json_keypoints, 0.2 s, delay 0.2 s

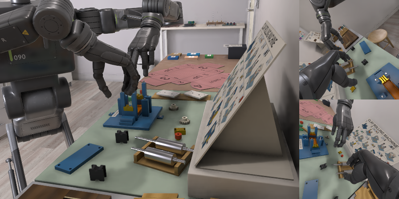R 514 135 192, -10 10 -99, 4 99 9, 28, tips 15 25 124, 21 68 125, 4 69 126, -12 69 122, -27 70 109. L 407 251 185, 4 -4 -100, -62 78 -5, 72, tips 15 -6 125, 23 -92 126, 6 -93 125, -10 -40 66, -21 -39 59. Base. Camera 1129 -95 402, -83 43 -34, 48 88 -5
{"right": {"points": [525.7, 123.5, 310.5, 513.2, 111.0, 189.4, 515.3, 159.0, 193.9], "thumb": [15.2, 25.2, 124.2], "index": [20.8, 68.3, 125.2], "middle": [4.0, 68.6, 125.5], "ring": [-12.4, 69.0, 121.5], "little": [-27.2, 70.5, 109.3]}, "left": {"points": [402.3, 255.3, 305.0, 377.8, 286.8, 182.8, 435.3, 215.1, 187.4], "thumb": [14.9, -5.7, 124.6], "index": [23.4, -92.3, 125.9], "middle": [6.1, -92.9, 125.3], "ring": [-10.3, -40.4, 66.0], "little": [-21.3, -38.8, 59.4]}, "base": [0.0, 0.0, 0.000]}

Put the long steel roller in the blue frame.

{"right": {"points": [525.8, 123.7, 310.5, 513.2, 110.9, 189.3, 515.3, 159.4, 193.8], "thumb": [15.2, 25.3, 124.2], "index": [20.7, 68.5, 126.0], "ring": [-12.0, 68.2, 121.6], "little": [-27.1, 70.5, 109.3]}, "left": {"points": [459.0, 267.1, 259.7, 452.3, 281.4, 135.9, 490.9, 226.0, 146.3], "thumb": [14.8, -15.0, 124.6], "index": [23.9, -75.8, 125.7], "middle": [6.1, -80.0, 125.3], "ring": [-10.4, -40.6, 66.1], "little": [-20.7, -39.1, 58.6]}, "base": [0.1, 0.0, 0.000]}
